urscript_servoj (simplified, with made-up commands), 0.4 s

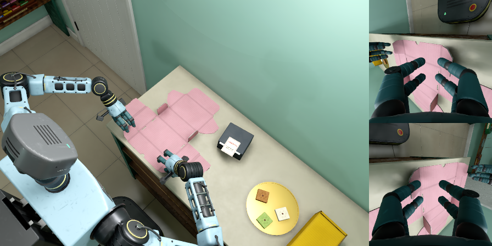R joints 37 53 -64 117 78 -54 -38, 380 -54 75, 2 63 -78, 2 78 63, 33, tips 18 -26 131, 19 24 130, -19 24 130, -19 -23 131. L joints 35 71 -60 111 104 -56 -69, 387 185 75, -2 -63 -78, 3 78 -63, 22, tips 18 20 130, 19 -17 129, -19 -18 129, -19 18 129. Torso joints 732. Base. Camera 104 -404 1270, 34 31 -89, 68 -74 1
right: servoj([0.6544, 0.9175, -1.1248, 2.0408, 1.3628, -0.9397, -0.6683])
right: rq_move(179)
right: set_thumb([0.018, -0.026, 0.131])
right: set_index([0.019, 0.024, 0.130])
right: set_middle([-0.019, 0.024, 0.130])
right: set_ring([-0.019, -0.023, 0.131])
left: servoj([0.6133, 1.2336, -1.0446, 1.9434, 1.8070, -0.9715, -1.2081])
left: rq_move(205)
left: set_thumb([0.018, 0.020, 0.130])
left: set_index([0.019, -0.017, 0.129])
left: set_middle([-0.019, -0.018, 0.129])
left: set_ring([-0.019, 0.018, 0.129])
set_torso([0.732])
set_base([0.000, 0.000, 0.0000])

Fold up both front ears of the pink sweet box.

right: servoj([0.6644, 0.9240, -1.1686, 2.0140, 1.2588, -1.0144, -0.6279])
right: rq_move(172)
right: set_thumb([0.018, -0.026, 0.132])
right: set_index([0.019, 0.026, 0.131])
right: set_middle([-0.019, 0.026, 0.131])
right: set_ring([-0.019, -0.026, 0.131])
left: servoj([0.6217, 1.2192, -1.0836, 1.9087, 1.6402, -1.0075, -1.1441])
left: rq_move(172)
left: set_thumb([0.018, 0.026, 0.131])
left: set_index([0.019, -0.026, 0.131])
left: set_middle([-0.019, -0.026, 0.131])
left: set_ring([-0.019, 0.026, 0.131])
set_base([0.000, 0.000, -0.0001])
